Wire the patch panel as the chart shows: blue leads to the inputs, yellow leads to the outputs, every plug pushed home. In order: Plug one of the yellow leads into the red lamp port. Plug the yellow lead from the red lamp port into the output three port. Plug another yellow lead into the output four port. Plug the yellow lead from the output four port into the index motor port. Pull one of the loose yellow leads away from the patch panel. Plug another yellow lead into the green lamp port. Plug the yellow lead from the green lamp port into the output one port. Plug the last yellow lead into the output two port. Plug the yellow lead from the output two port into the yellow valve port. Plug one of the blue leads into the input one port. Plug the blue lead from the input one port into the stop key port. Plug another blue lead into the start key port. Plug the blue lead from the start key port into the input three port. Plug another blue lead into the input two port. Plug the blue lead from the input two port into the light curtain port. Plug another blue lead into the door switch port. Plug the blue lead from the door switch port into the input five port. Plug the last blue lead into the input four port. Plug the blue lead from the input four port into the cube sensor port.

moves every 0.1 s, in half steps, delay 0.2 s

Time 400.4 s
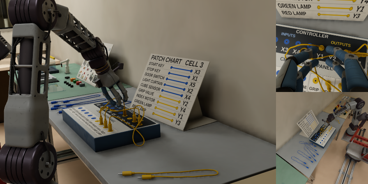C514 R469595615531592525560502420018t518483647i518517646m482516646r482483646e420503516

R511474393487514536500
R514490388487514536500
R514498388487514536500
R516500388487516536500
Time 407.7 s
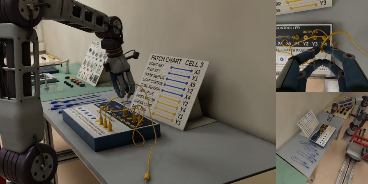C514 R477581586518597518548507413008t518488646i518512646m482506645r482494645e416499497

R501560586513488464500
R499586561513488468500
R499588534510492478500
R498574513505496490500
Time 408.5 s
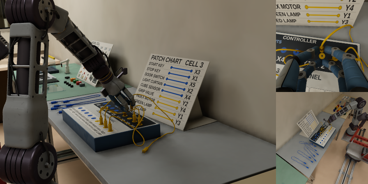C514 R478602609545583532558500419008t518488646i518512646m482506645r482494645e420502513

R500502500500498500500
hold
hold
R494502494501500497500
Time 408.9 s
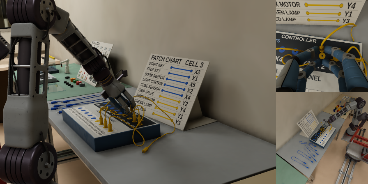C514 R478604610545583532559500419009t518487647i518512647m482507646r482493646e421502514

R486506490503500495500
R484508489503500495500
R487508492
R492508494501500497500
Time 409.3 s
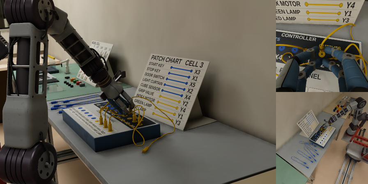C514 R476604608547582533559499419009t518487647i518512647m482507646r482493646e420502513

R497510497
R499514498
R500514500
R500512500
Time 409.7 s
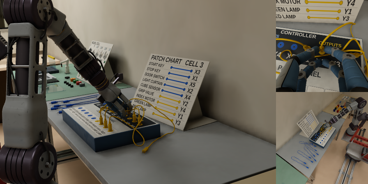C514 R475606607548581534559499419009t518487647i518512647m482507646r482493646e419502512

R500510500
R500508500
R500508500
Rt500505499i500493498m500496499r500504499
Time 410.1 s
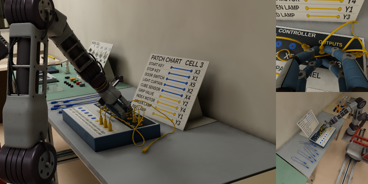C514 R475608607548581534559499419009t518488647i518512646m482507646r482493646e420502514

Rt500505498i500492497m500495498r500505498
Rt500506498i500491497m500494498r500506498
Rt500507497i500490496m500492497r500508497
Rt500507497i500489496
R502500499496500506500t500505498i500492497m500496498r500504498
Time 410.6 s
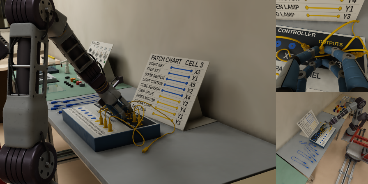C514 R475609607548581534559499419008t518488647i518512647m482506646r482494646e420502514

R504496501492500509500t500500499i500498499m500503500r500497500
R505494503493500511500t500498500i500502500m500508501r500492501
R503490501493500511500t500498500m500508501r500492501
R503484501492500513500i500502500
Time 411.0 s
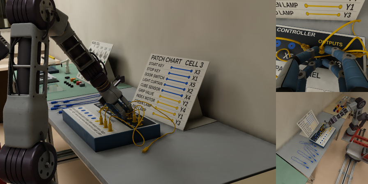C514 R475609607545584531559499419010t518487647i518513647m482508646r482492646e420502514

R503480501492500513500t500499500
R503486501
hold
hold
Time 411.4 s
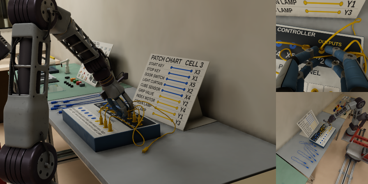C514 R475605607537589527559500419014t518485647i518515647m482515647r482485647e421502515

R502498499t500502500i500498500m500498500r500502500
Rt500505500i500495500m500495500r500505500
Rt500505500m500495500r500505500
Rt500505500i500495500m500494500r500506500
Rt500505500i500495500m500494500r500506500
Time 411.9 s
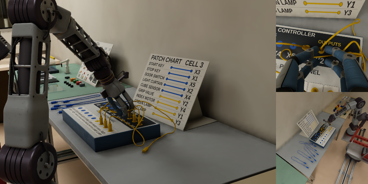C514 R476605607537589527559500419010t518487647i518513647m482513647r482487647e421502514

R500502500t500500499i500499500m500494500r500506500
R500504500t500505498i500492497m500494497r500506497
R500506500t500509495i500485493m500488493r500512493
R498510501t500513494i500481490m500484490r500516490
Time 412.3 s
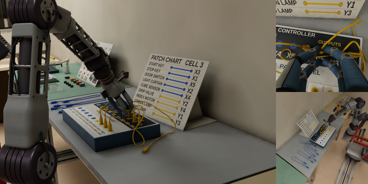C514 R476605607537589527559500419004t518490647i518511648m482507647r482493647e421502514

R498514501t500514494i500481490m500483491r500517491
R497516499i500481491
R497520499
R499522498
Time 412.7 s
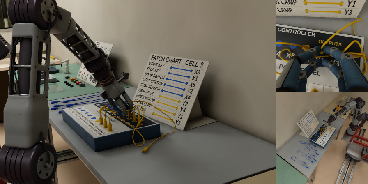C514 R475606607537589527559500419001t519492646i518509646m482505645r482495645e421503515

R500522500
R500518500
hold
hold
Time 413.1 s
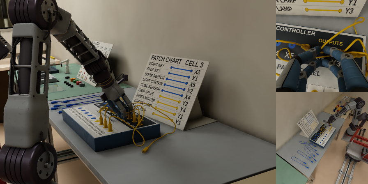C514 R475608607538588528559500419001t519492646i518509646m482505646r482495645e422503516

R502512499t500511495i500484493m500486493r500514493
R502508499t500503498i500493497m500496497r500504497
R502506499t500494500i500504500m500507500r500493500
R502502499t499492500i500508500m500511501r500489501
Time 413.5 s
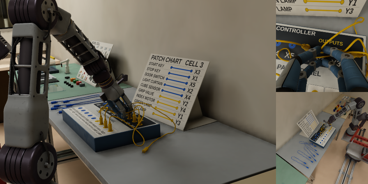C514 R475608607538588528559500419001t519492646i518509646m482505646r482495646e422503516

Rt499492501i500509501
R500496500i500507501
R498486501i500503500
R497474499498500501500t501500500i500500501
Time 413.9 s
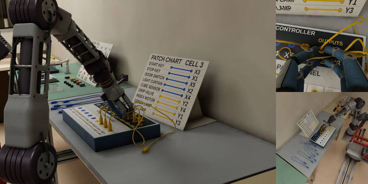C514 R475608607537589527559500419015t518484646i518515646m482514646r482486646e422503516

R497460497494500506500t500501500i500499500
R496448495489498512500
R497436490483496518500
R499430484476496525500
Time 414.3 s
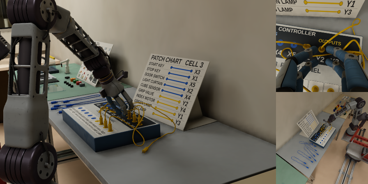C514 R475603607536590525559499419019t519483647i518517647m482516646r482484646e421502514

R506434468473496528500
R514444453473494528500
R523460442473494528500
R528474436471496528500
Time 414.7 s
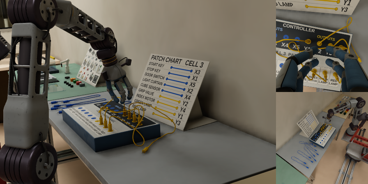C514 R474588601518598510562497422018t518483647i518517646m482516646r482483646e423502513

R531488433471496528500
R531496433471496528500
R533500432471496528500
R533504432471496528500
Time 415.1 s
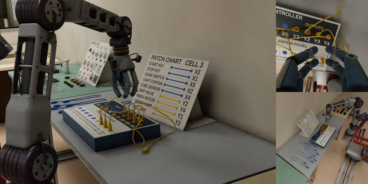C514 R478583590501600494566495425018t518483647i518517646m482516646r482483646e428503515

R533504432473494528500
R533506434473494526500
R534508436471496526500
R531516439471496528500
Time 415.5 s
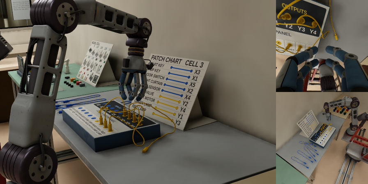C514 R484583575482595476570495428018t518483647i518517646m482516646r482483646e436506519

R529530446473494528500
R525546454473494528500
R520558466473494528500
R516566478473494528500
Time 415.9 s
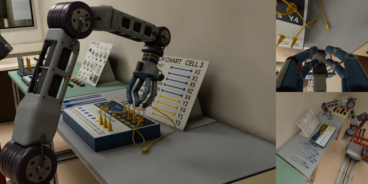C514 R490586562465584457573495432018t518483647i518517646m482516646r482483646e447511525

R513572489473494526500
R509574495473494526500
R504566499481496519500
R503552501490498509500
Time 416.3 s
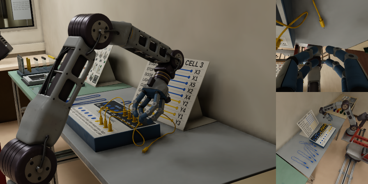C514 R494599557453566441576498436018t518483647i518517646m482516646r482483646e460522534

R502528499
R500512500
R500500500500500500500
hold
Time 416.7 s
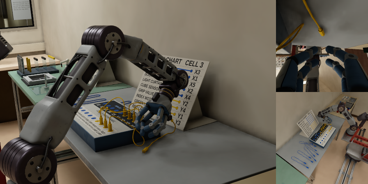C514 R494610556448555435578499437018t518483647i518517646m482516646r482483646e466530541

hold
R497510497
R496524495
R496536495500502500500
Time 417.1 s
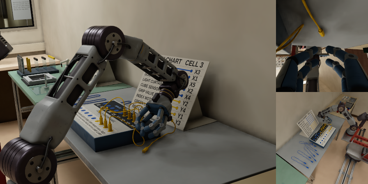C514 R494610556448555435578499437018t518483647i518517646m482516646r482483646e466530541

R497542497
R497542499
R499536498
R500524500
